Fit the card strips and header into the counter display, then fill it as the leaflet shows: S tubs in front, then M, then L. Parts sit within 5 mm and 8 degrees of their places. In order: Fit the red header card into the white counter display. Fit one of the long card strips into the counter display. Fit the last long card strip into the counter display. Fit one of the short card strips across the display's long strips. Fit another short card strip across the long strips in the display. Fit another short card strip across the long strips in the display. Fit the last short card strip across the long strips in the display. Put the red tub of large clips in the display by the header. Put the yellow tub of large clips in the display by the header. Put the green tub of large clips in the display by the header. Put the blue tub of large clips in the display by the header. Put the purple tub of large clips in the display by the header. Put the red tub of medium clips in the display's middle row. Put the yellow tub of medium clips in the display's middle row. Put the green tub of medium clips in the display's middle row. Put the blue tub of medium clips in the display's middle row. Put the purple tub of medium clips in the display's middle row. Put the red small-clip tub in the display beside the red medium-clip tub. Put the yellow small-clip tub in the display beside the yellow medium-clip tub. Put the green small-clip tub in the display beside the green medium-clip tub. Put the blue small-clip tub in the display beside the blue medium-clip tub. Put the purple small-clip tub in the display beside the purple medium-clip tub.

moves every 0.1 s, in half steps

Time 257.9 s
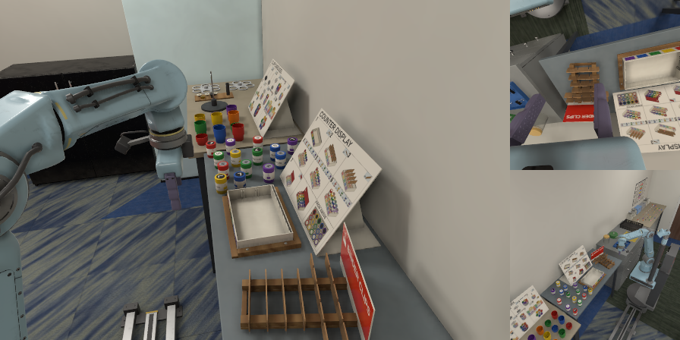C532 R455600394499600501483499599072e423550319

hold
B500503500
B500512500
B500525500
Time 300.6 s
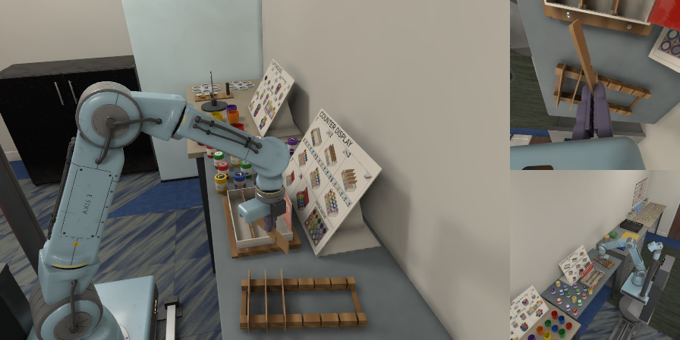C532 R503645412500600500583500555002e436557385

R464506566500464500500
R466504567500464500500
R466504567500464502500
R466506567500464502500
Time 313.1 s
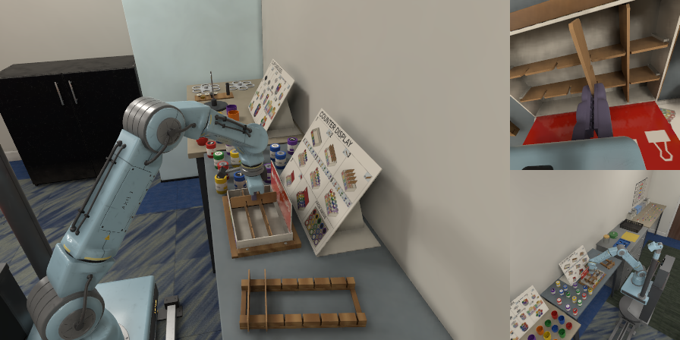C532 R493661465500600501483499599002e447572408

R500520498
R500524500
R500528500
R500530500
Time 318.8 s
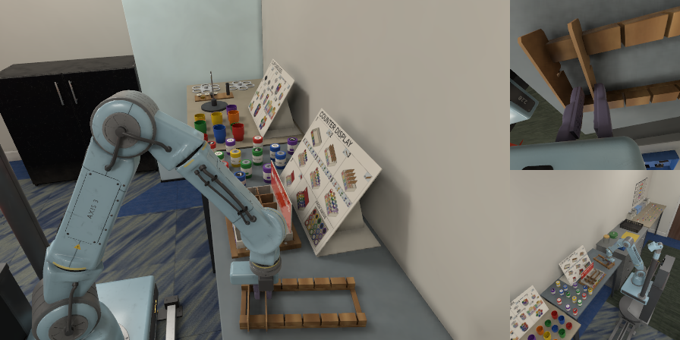C532 R500670380500600501600500498015e445559381

R500500500500500500485
hold
hold
hold
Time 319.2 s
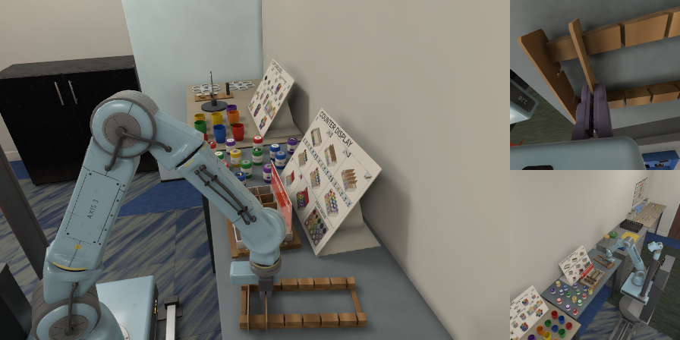C532 R500670380500600501600500498002e445559381

hold
hold
R500492500
R500476500
R500460502500498500500
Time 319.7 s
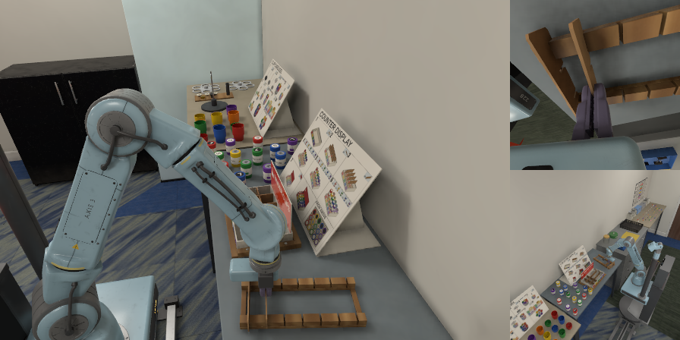C532 R500667380500600501600500499002e443558381

R500446504500494500500
R498442514500486500500
R496448532500474500500
R497464544500466502500
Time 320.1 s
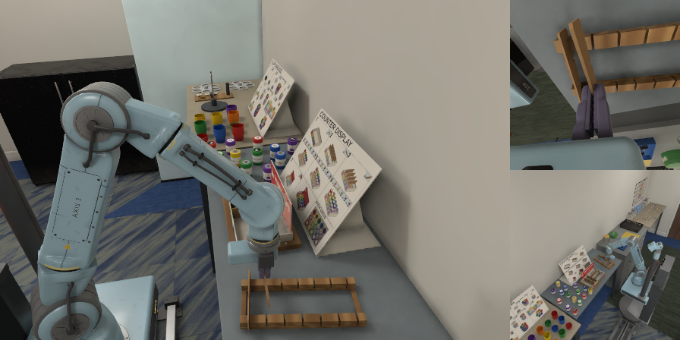C532 R500655385500600501599500513002e436555378

R496474550500464500500
R496486552500464500500
R494492554500464500500
R494496554500464500500
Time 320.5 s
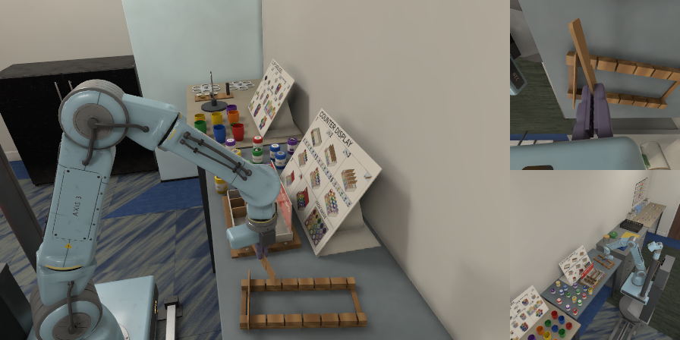C532 R499652396500600500592500539002e434554380

R494498554500464500500
R496500554500464500500
R496504554500464500500
R494504556500464500500
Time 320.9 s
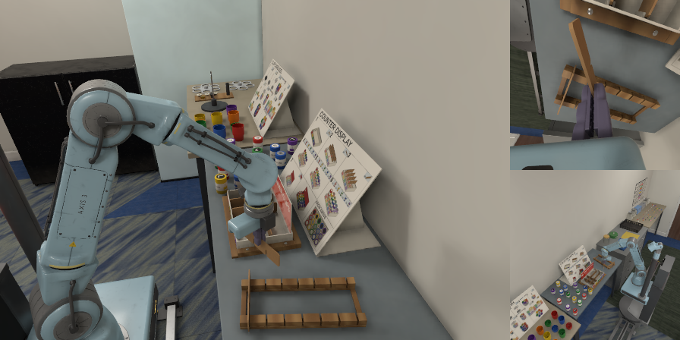C532 R497652408500600500578500563002e434555383

R494506556500464500500
R494506554500464500500
R496506554500464500500
R495506556500464500500
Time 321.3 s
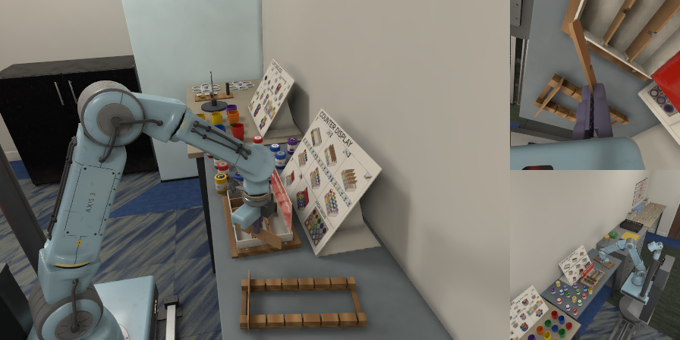C532 R496654420500600500558500582002e436557387

R495506556502464500500
R494506554502464500500
R494506554500464498500
R494508556500464498500
